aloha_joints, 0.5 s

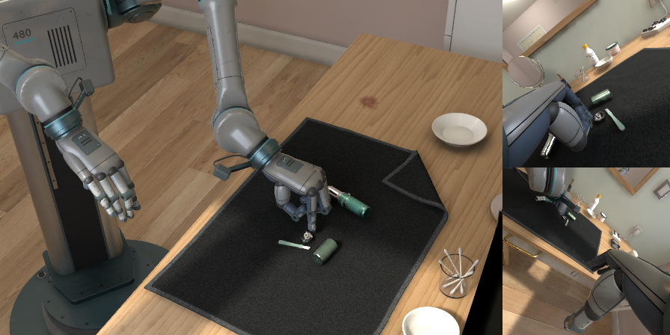R joints 151 17 36 118 -70 -28 66, 499 0 101, 0 0 -100, 89 45 0, 93, tips 15 -10 122, 21 103 119, 4 105 123, -13 105 119, -28 101 98. L joints 135 17 8 100 -116 -45 151, 660 307 23, 32 11 -94, -75 -57 -33, 0, tips 22 -45 80, 18 -50 119, 6 -37 87, -9 -31 78, -20 -32 71. Torso joints 637. Camera 1524 -170 961, -71 30 -63, 43 90 -5
[2.361, 0.296, 0.131, 1.753, -2.016, -0.781, 2.635, 0.00, 0.022, -0.045, 0.080, 0.018, -0.050, 0.119, 0.006, -0.037, 0.087, -0.009, -0.031, 0.078, -0.020, -0.032, 0.071, 2.644, 0.293, 0.634, 2.055, -1.228, -0.492, 1.150, 1.00, 0.015, -0.010, 0.122, 0.021, 0.103, 0.119, 0.004, 0.105, 0.123, -0.013, 0.105, 0.119, -0.028, 0.101, 0.098, 0.637]

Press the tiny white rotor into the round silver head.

[2.348, 0.283, 0.136, 1.741, -1.999, -0.783, 2.625, 0.00, 0.021, -0.045, 0.080, 0.018, -0.049, 0.119, 0.006, -0.037, 0.088, -0.009, -0.031, 0.078, -0.020, -0.032, 0.071, 2.644, 0.293, 0.634, 2.055, -1.228, -0.492, 1.150, 1.00, 0.015, -0.010, 0.122, 0.021, 0.103, 0.119, 0.004, 0.105, 0.123, -0.013, 0.105, 0.119, -0.028, 0.101, 0.098, 0.637]
